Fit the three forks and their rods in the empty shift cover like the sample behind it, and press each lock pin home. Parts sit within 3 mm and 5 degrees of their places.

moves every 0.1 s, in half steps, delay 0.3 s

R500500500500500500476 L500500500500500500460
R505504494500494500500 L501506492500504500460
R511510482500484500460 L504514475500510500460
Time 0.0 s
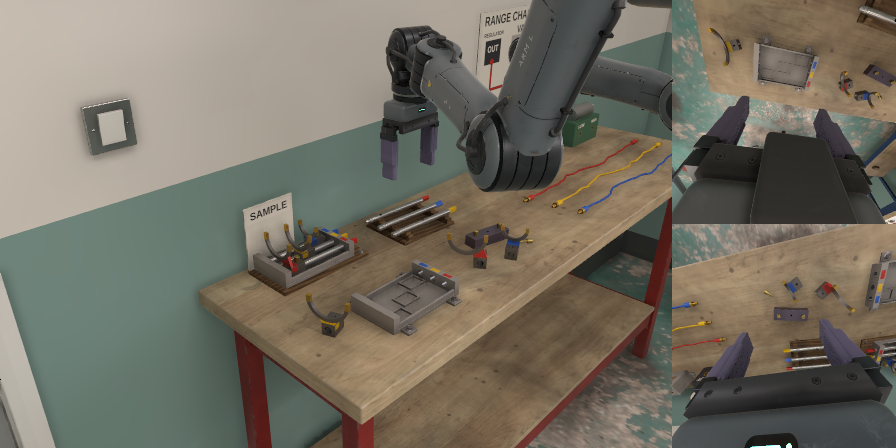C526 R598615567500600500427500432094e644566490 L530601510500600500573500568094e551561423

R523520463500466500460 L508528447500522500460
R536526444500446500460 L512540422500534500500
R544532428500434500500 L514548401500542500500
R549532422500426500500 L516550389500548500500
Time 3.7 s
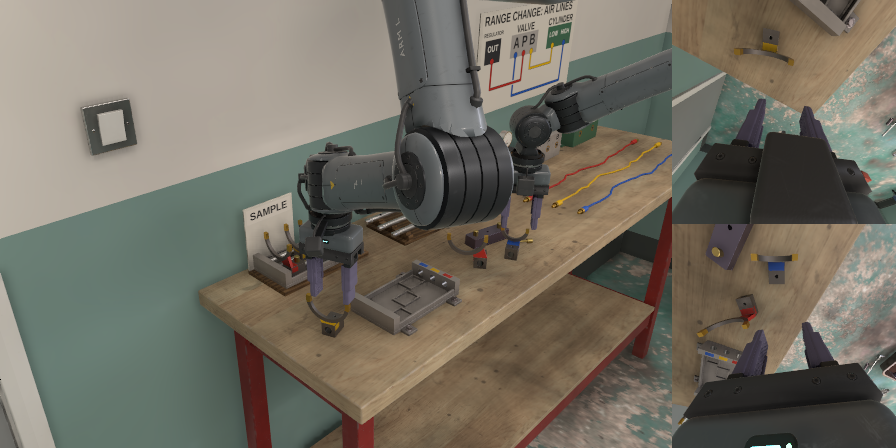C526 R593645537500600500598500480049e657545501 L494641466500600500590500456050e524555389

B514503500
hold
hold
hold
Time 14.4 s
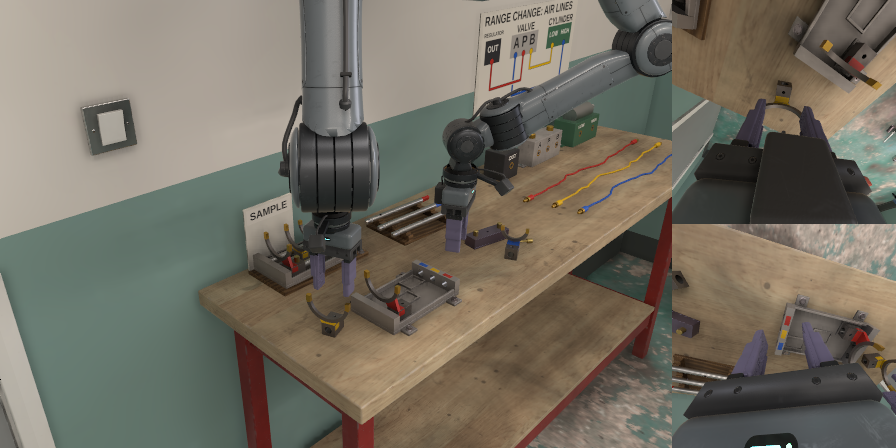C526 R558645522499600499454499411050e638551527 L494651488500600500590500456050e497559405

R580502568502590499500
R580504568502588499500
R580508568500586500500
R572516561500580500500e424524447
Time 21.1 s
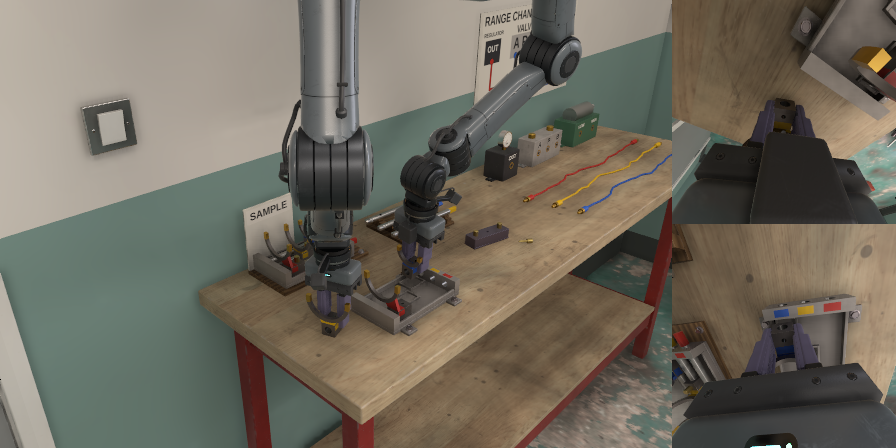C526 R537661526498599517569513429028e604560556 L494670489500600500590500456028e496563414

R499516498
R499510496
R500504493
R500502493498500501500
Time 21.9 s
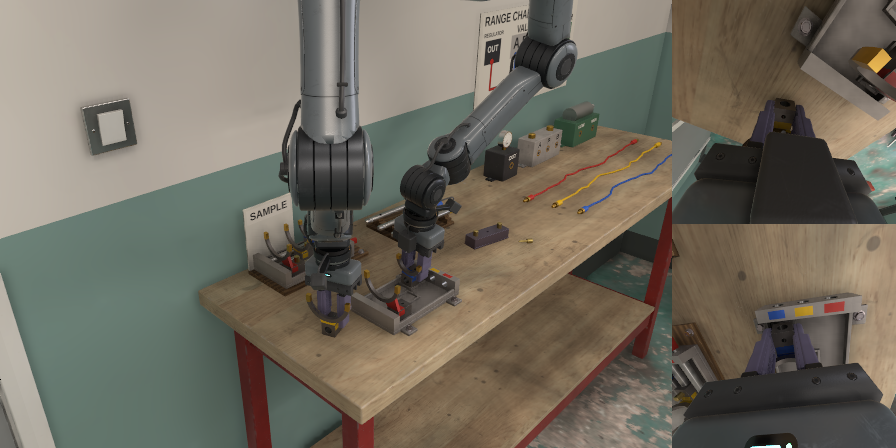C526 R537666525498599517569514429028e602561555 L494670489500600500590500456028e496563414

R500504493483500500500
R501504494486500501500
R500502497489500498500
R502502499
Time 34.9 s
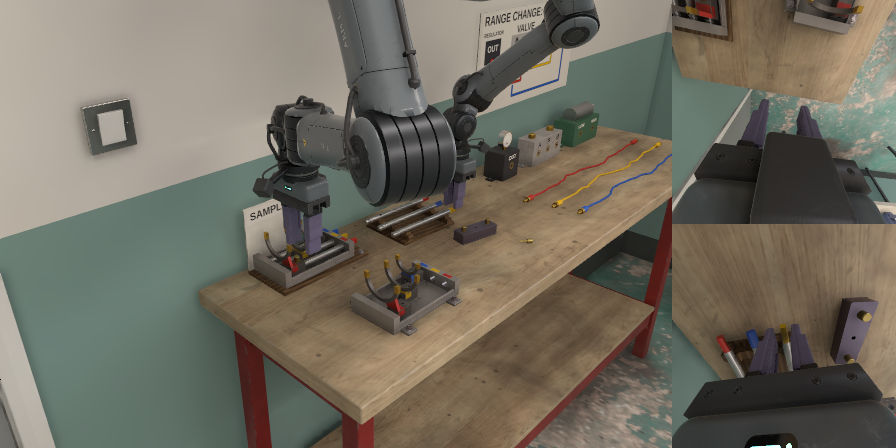C526 R571665606500600499563499423022e619545574 L482625482500600500568500427042e515554399

R500504500
hold
hold
R500498500500500500478
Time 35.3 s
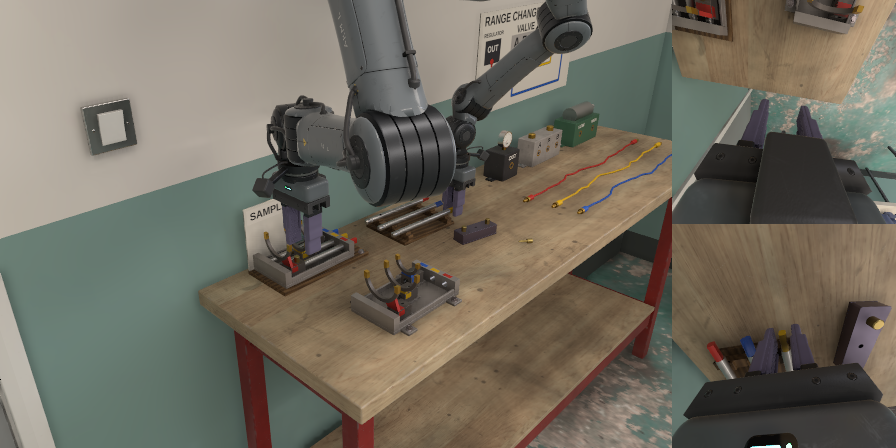C526 R571669606500600500564500423022e615547574 L482625482500600501568500427042e515554399

hold
hold
hold
hold
hold
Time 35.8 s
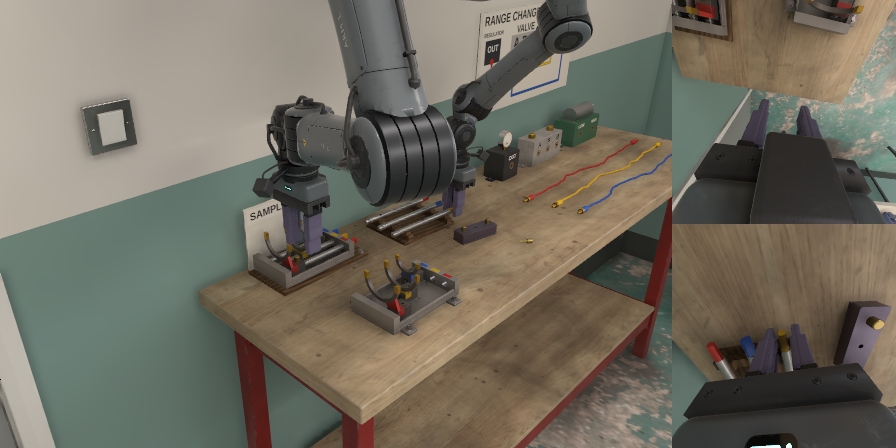C526 R571669605500600500564500423022e615547573 L482625482500600501568500427042e515554399

hold
hold
hold
hold
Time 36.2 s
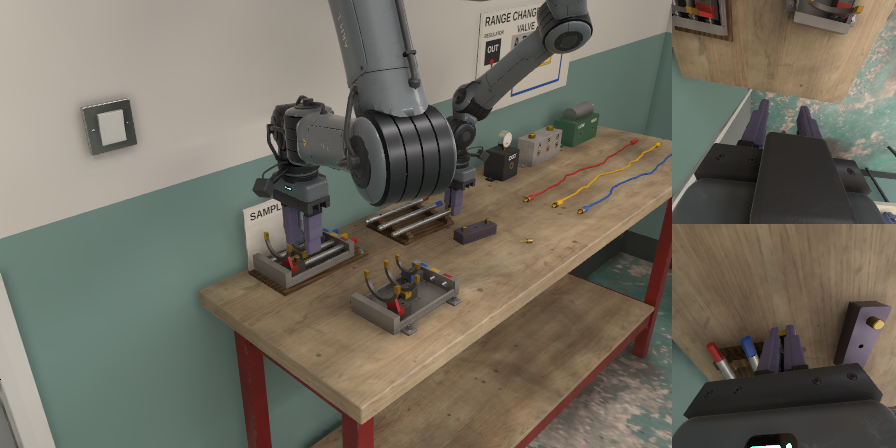C526 R571669605500600500564500423008e615547573 L482625482500600501568500427042e515554399

R500496500
R502490499
R506480491
R512470479
R522470459498496501500
R532472442
R541480428498496501500
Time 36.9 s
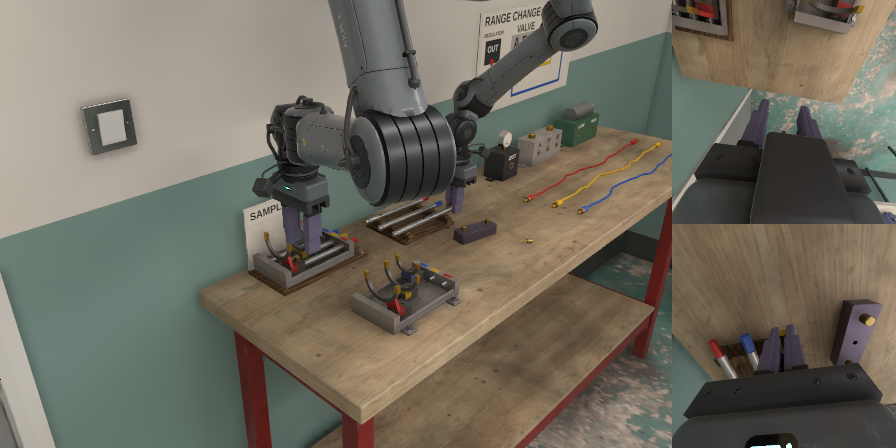C526 R572666604501600500563500423009e618546573 L482625483500600501568500427042e515554399

R545488422
R545494420498496501500
R545500420498496501500
R543510424498496501500
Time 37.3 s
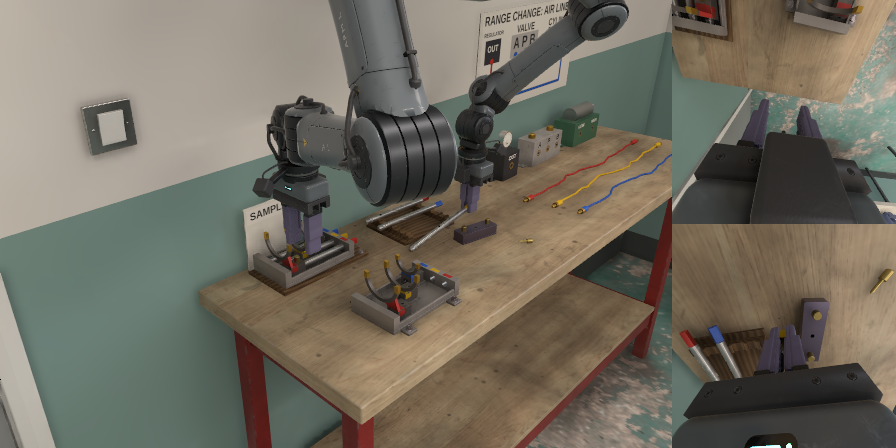C526 R580660590501600501566500424008e630540571 L482625482500600501568500427042e515554399

R538520430498496501500
R528534447
R517542465502496499500 L500500500
R502536479
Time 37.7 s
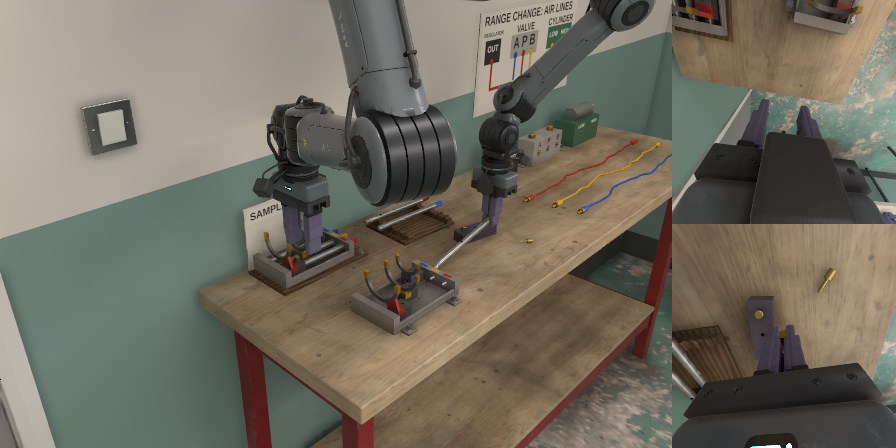C526 R589662573500600500567500426009e640535567 L482625483500600501568500427042e515554399

R493524488
R490510493
R494502495
hold
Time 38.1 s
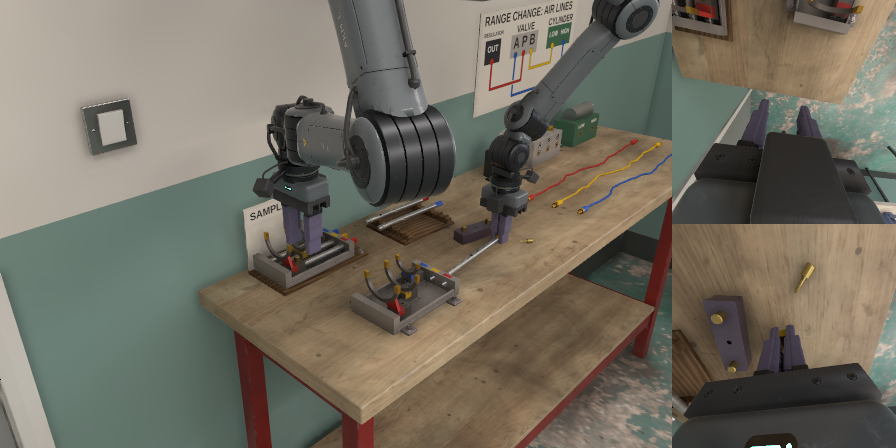C526 R592669566500600499568500427008e640538562 L482625482500600500568500427042e515554399

hold
hold
R496500498
R492500496
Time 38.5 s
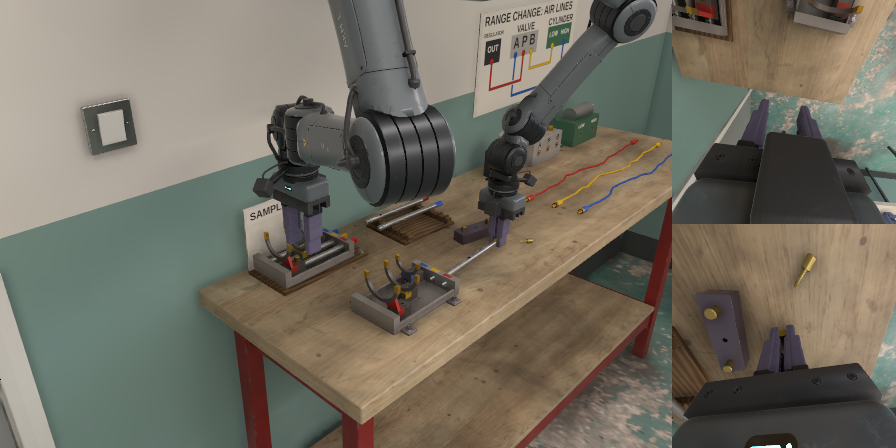C526 R590670565500600500569500427008e639540561 L482625482500600501568500427042e515554399

R488500494
R488500491
R490500493
R491500492
R490500490
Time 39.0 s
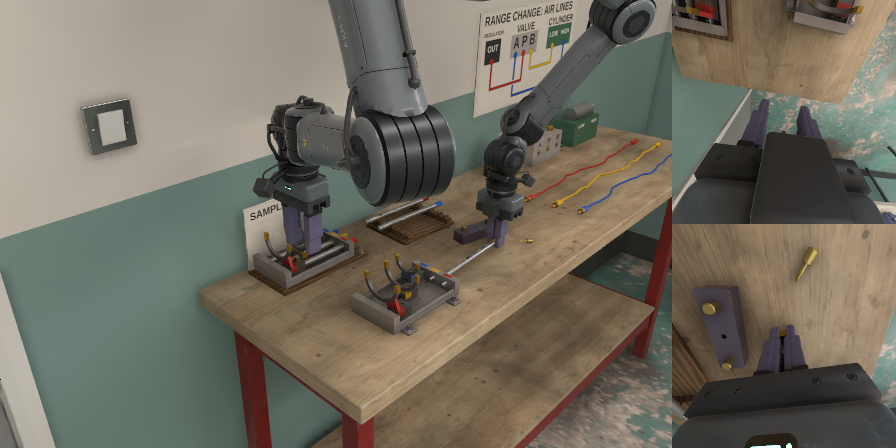C526 R589670564500600500569500427008e638541561 L482625482500600501568500427042e515554399

hold
hold
R494500495
R499500498
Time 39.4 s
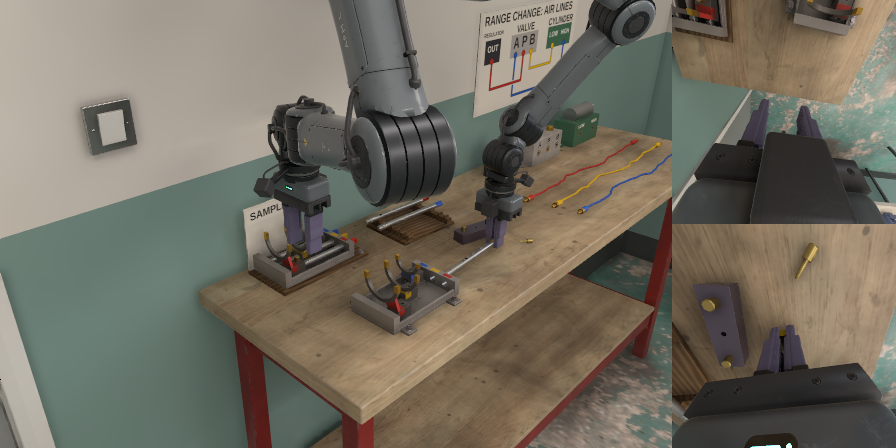C526 R589670564501600501569500427008e638541560 L482625483500600501568500427042e515554399

R505490504500500500500
R512476509
R514458512502500499500
R509444508503502498500
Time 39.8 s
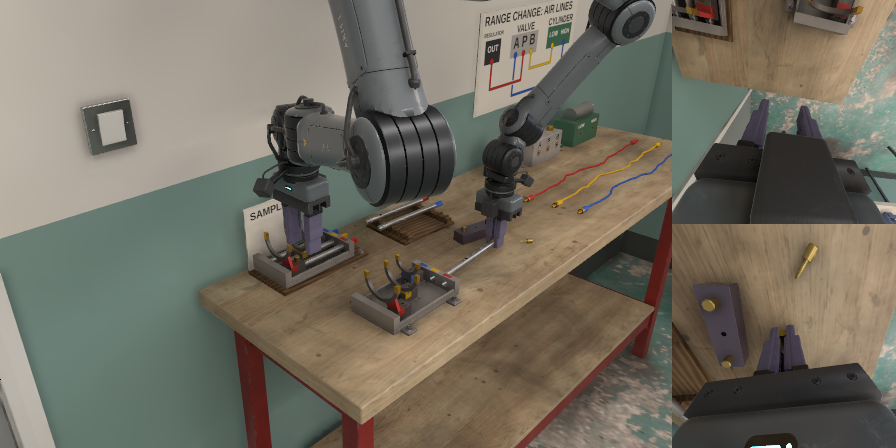C526 R589670564501600501569500427008e638541561 L482625482500600501568500427042e515554399

R502444503
R498452497500500497500
R488470487
R479490478
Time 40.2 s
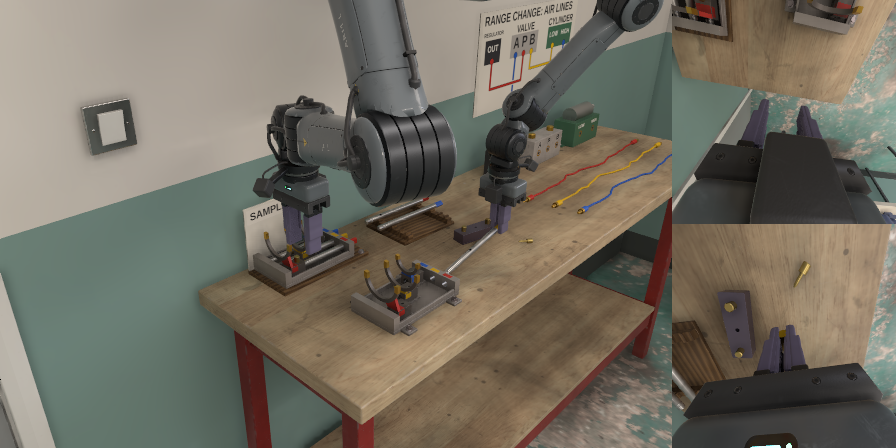C526 R591660566503600503568500427009e642535563 L482625482500600501568500427042e515554399

R480502480
R488508491
R496516498
R499520498
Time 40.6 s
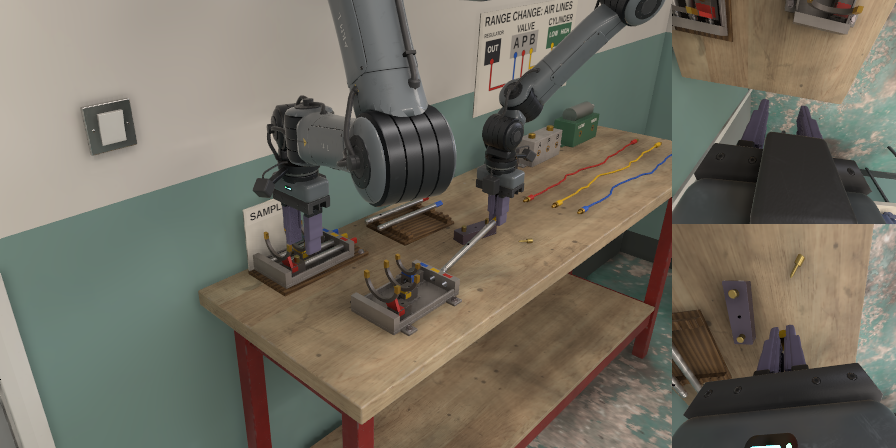C526 R589655563505600504568500427008e644533565 L482625482500600501568500427042e515554399

R498524497
R495526496
R494526492
R493524490
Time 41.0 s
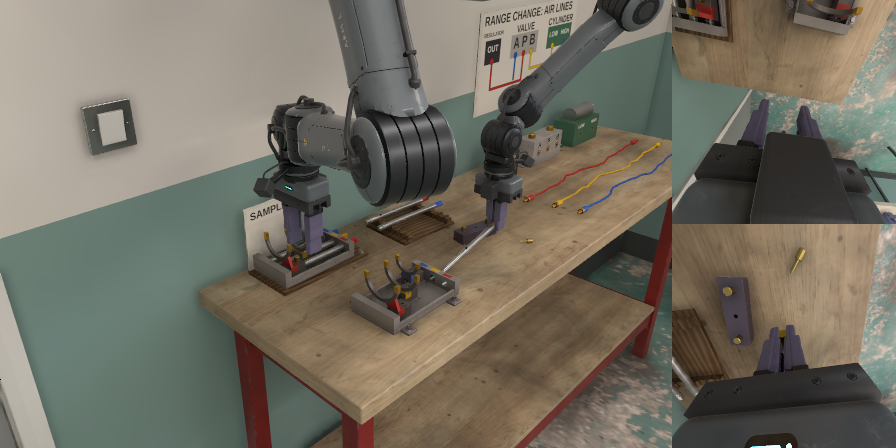C526 R588659563504600503568500427009e643535563 L482625483500600501568500427042e515554399

R490516490
R488508491
hold
R489504488
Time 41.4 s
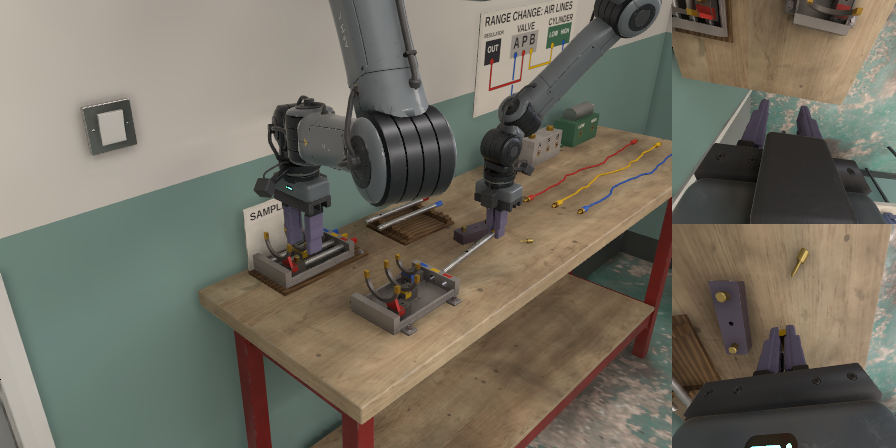C526 R589664563505600504568499427009e641538562 L482625483500600501568500427042e515554399

hold
hold
hold
R489496488
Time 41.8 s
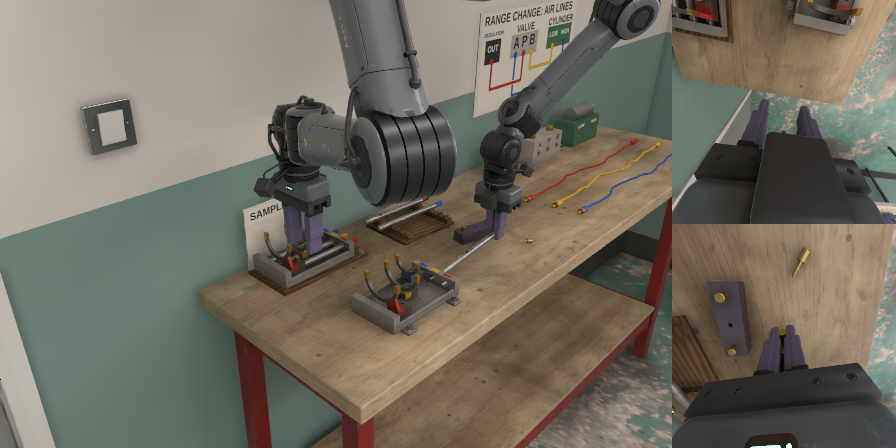C526 R589664563505600504568500427008e640539561 L482625483500600501568500427042e515554399

R489492488
R491488492
R494486495
R504492505
R514498512498500501500
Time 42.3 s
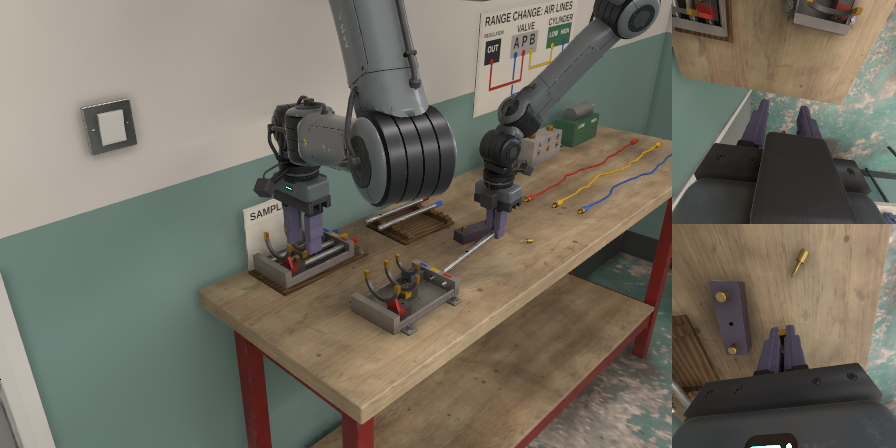C526 R588663563506600505568500427009e640539562 L482625483500600501568500427042e515554399

R519502516
R513506511
R504518505
R500528500
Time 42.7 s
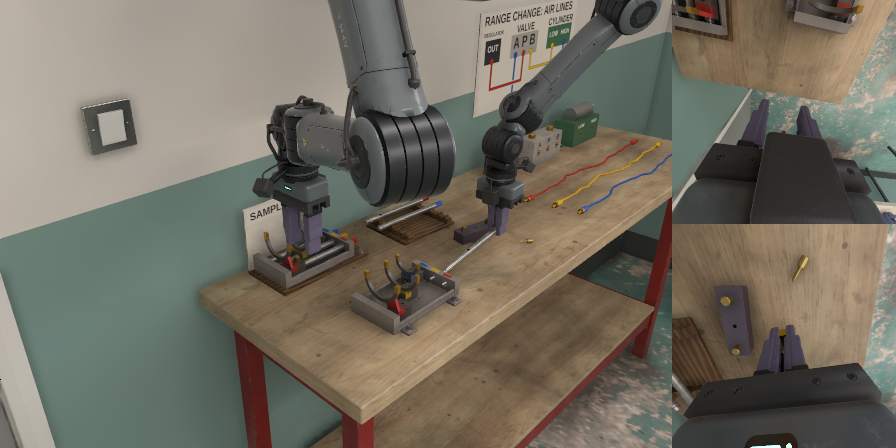C526 R590662565505600504568499427008e642537563 L482625482500600501568500427042e515554399

R499528498
R499524498
R495520496
R495512496
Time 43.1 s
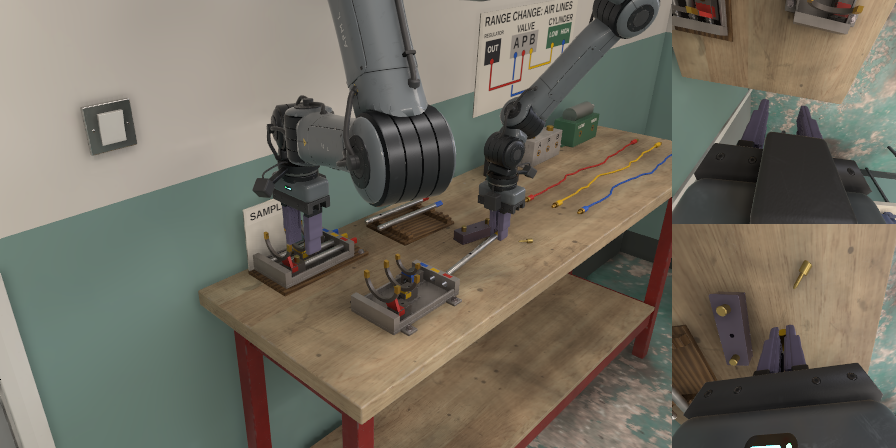C526 R591667566504600503568499427009e640538562 L482625482500600501568500427042e515554399

hold
R500500500
R500498500502500499500
hold
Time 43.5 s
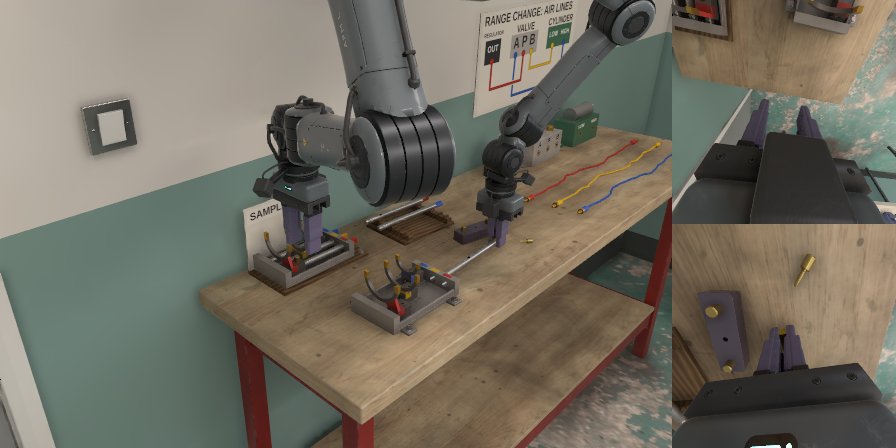C526 R590670565504600503568499427009e638541561 L482625482500600500568500427042e515554399

R500500500502500499500
R499502498
R496502495
R492502493
R488500491
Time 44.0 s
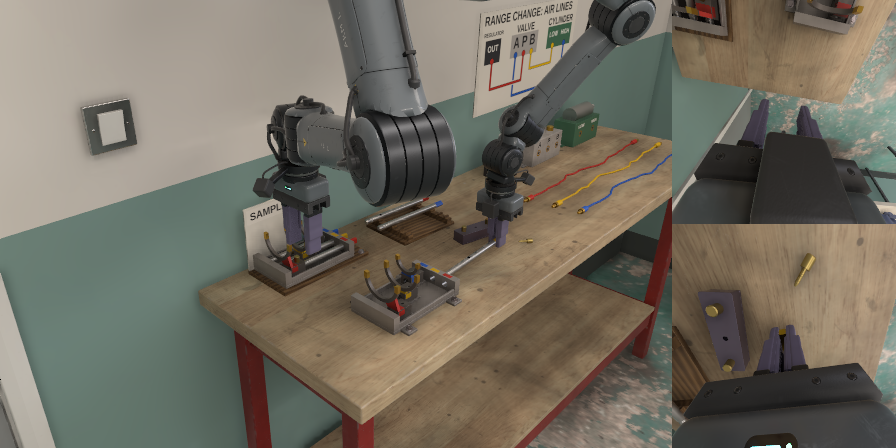C526 R590670565504600504568500427008e638541560 L482625483500600501568500427042e515554399

R491500492
R492500493
hold
hold
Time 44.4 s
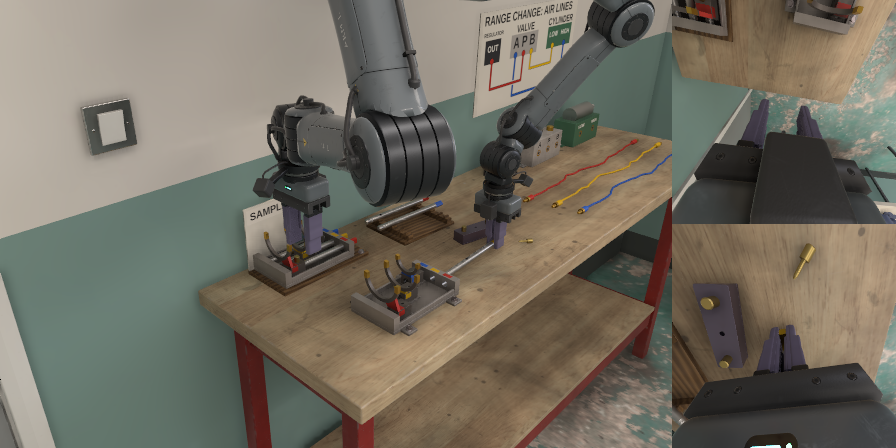C526 R589670564505600504568500427008e637542560 L482625483500600501568500427042e515554399

R496500495
R500498500
R506490505
R511478512
R512458513
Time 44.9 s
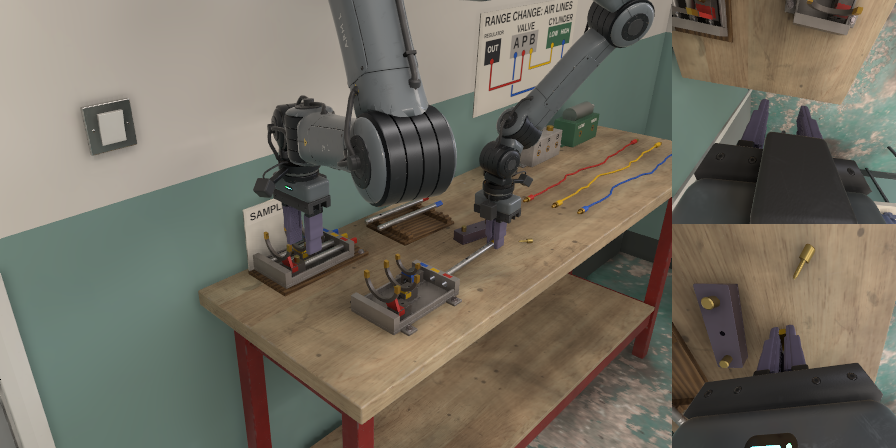C526 R589670564505600504568500427008e637542560 L482625483500600501568500427042e515554399

R508444507
R504442502
R498450497
R489472488497500502500
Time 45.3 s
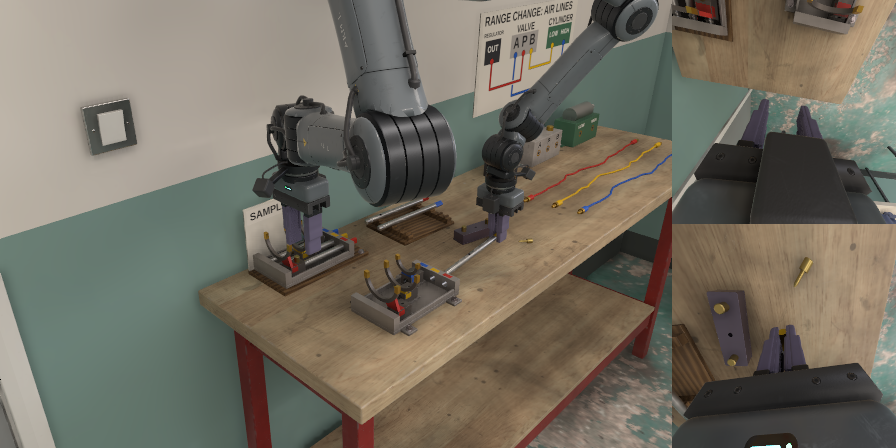C526 R591665565506600505568500427008e640538562 L482625482500600501568500427042e515554399

R477490482
R479500481
R487508489
R491516492
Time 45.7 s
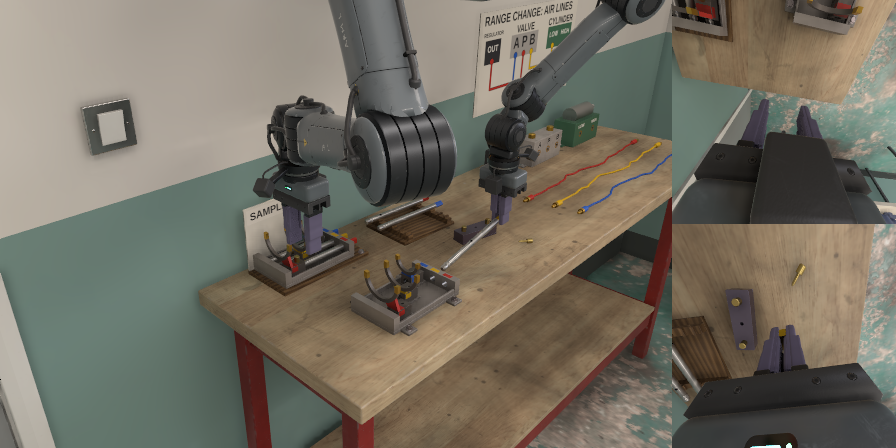C526 R590655565505600504568500427008e644532565 L482625483500600501568500427042e515554399

R491522492
R491526492
R490528490
R489526488
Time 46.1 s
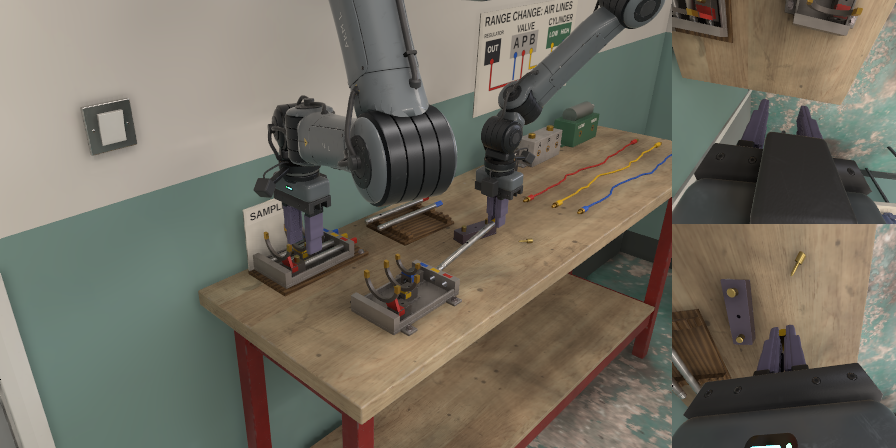C526 R588657563505600504568500427009e643534564 L482625483500600501568500427042e515554399

R489524488
R489518488
hold
R486504488
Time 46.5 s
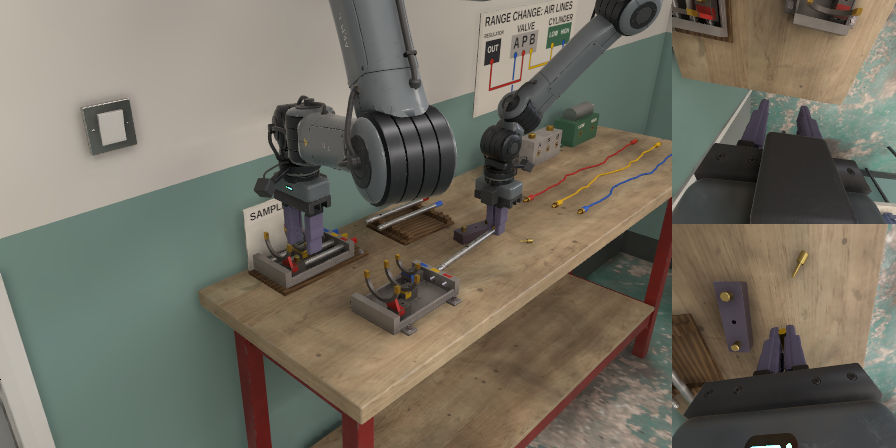C526 R589662563505600504568499427009e641538562 L482625483500600501568500427042e515554399

hold
hold
hold
R486498488
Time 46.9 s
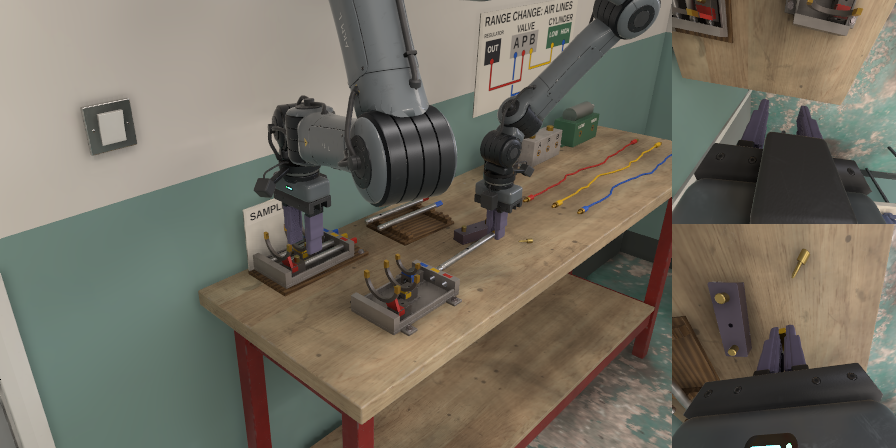C526 R589664563505600504568500427009e640539561 L482625483500600501568500427042e515554399

R488494487
R490488490
R492486493
R501492502
R510498510
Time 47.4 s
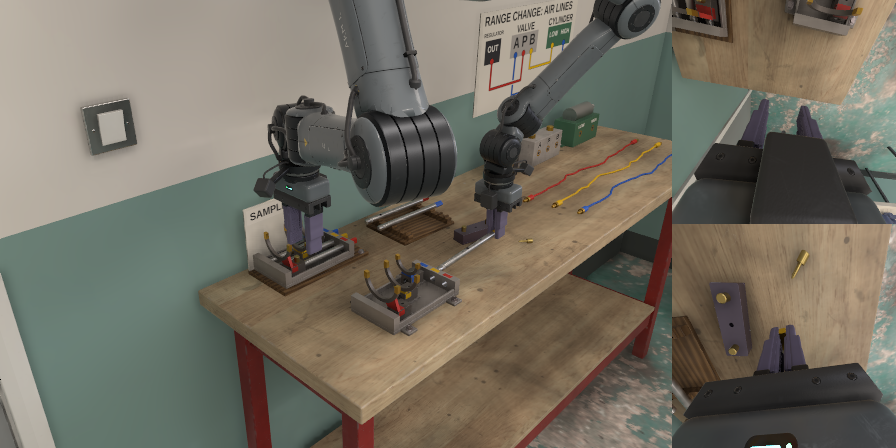C526 R589663563506600505568500427008e640539561 L482625483500600501568500427042e515554399

R516502515
R514506512
R505518504
R500528500
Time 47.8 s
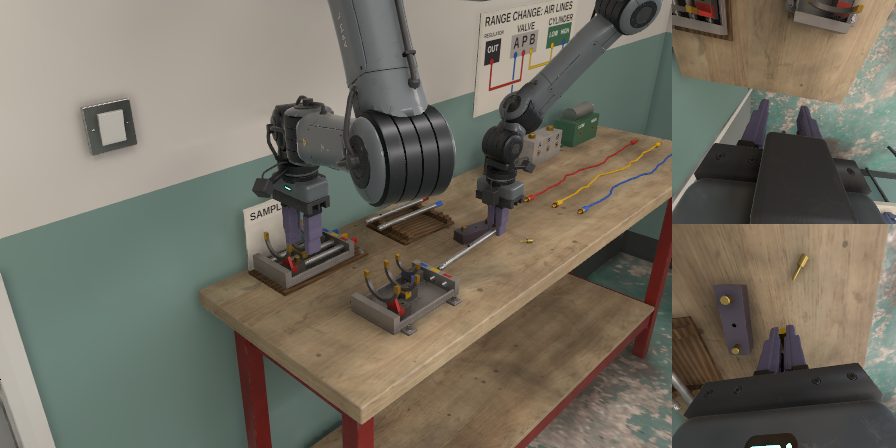C526 R590662565505600504568500427008e642537563 L482625482500600501568500427042e515554399

R497528500
R496524498
R496516495
R496508495
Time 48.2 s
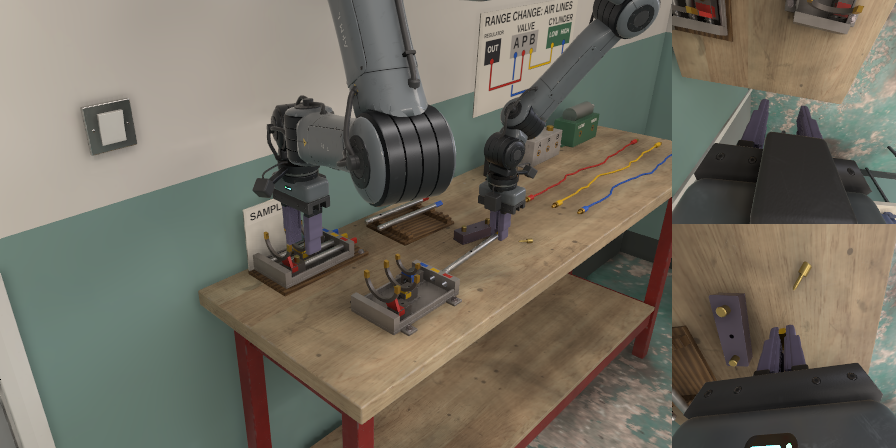C526 R591667566505600504568500427008e640538562 L482625482500600500568500427042e515554399

hold
hold
hold
R497500500
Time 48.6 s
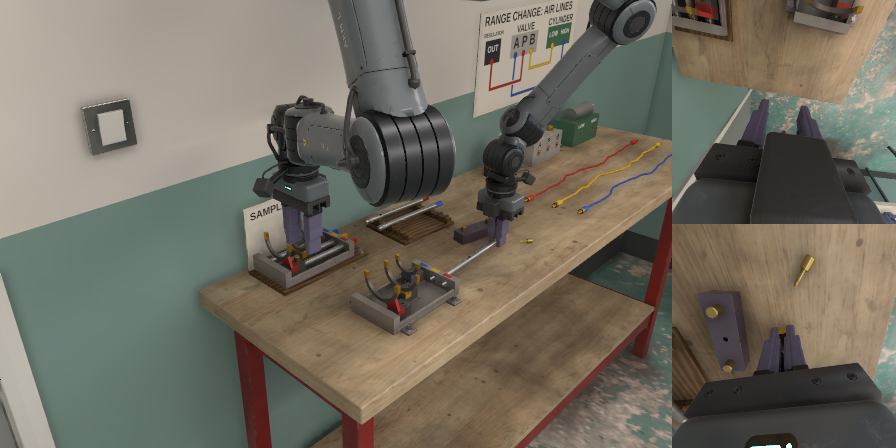C526 R590670565504600503568500427008e638541561 L482625483500600501568500427042e515554399

R495502496
R491504492
R490502490
R491500492
R492500493
hold
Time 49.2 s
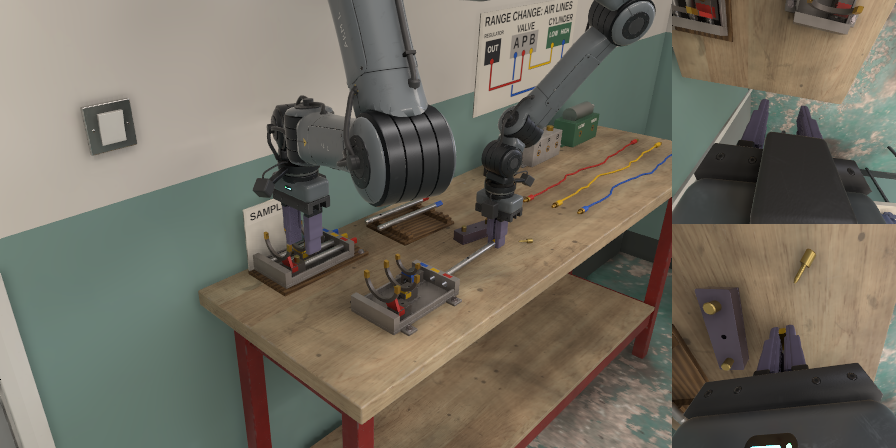C526 R589671564504600503568500427008e638542560 L482625483500600501568500427042e515554399

hold
R495500496
R499500498
R502500503498500501500
R508498507497500502500
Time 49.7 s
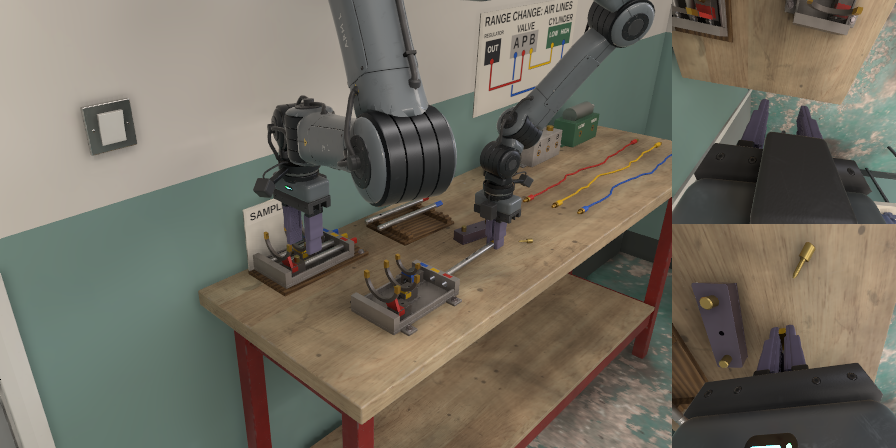C526 R589671563504600504568500427008e637542560 L482625483500600501568500427042e515554399

R510496510496500505500
R508496507495500506500
hold
hold
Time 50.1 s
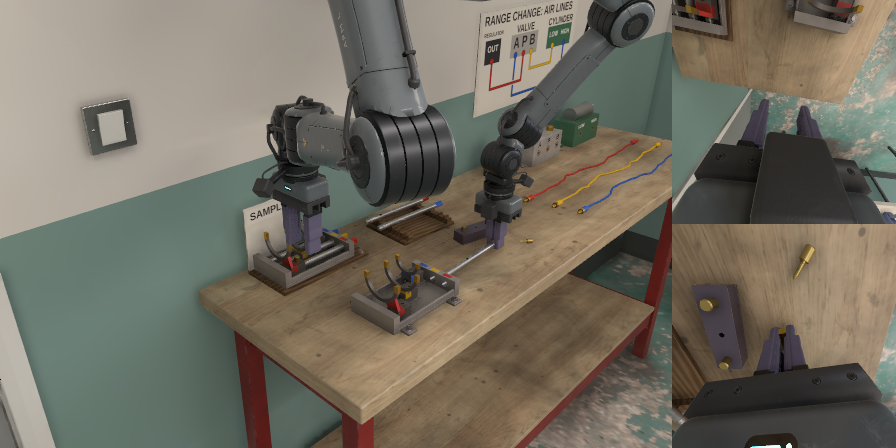C526 R589671564504600503568499427008e638542560 L482625482500600500568500427042e515554399

R499498498
hold
hold
R497496500497500502500
